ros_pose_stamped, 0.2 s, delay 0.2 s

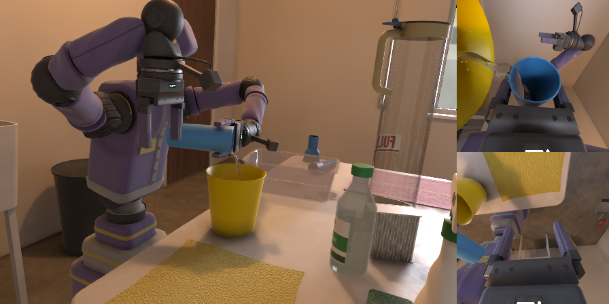R 380 -316 1007, 0 0 -100, 0 -100 0, 68. L 361 -87 962, 4 -100 3, 0 3 100, 59. Camera 736 -777 1126, -44 87 -24, 89 46 5
right_pose: {position: {x: 0.3796, y: -0.3163, z: 1.0070}, orientation: {x: -1.000, y: 0.000, z: 0.001, w: 0.000}}
right_gripper: {position: 0.0680}
left_pose: {position: {x: 0.3611, y: -0.0866, z: 0.9622}, orientation: {x: 0.696, y: 0.013, z: 0.012, w: 0.718}}
left_gripper: {position: 0.0592}

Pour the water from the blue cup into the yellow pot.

right_pose: {position: {x: 0.3798, y: -0.3161, z: 1.0069}, orientation: {x: -1.000, y: 0.000, z: 0.001, w: 0.000}}
left_pose: {position: {x: 0.3682, y: -0.0859, z: 0.9759}, orientation: {x: 0.661, y: 0.089, z: -0.072, w: 0.741}}
left_gripper: {position: 0.0543}
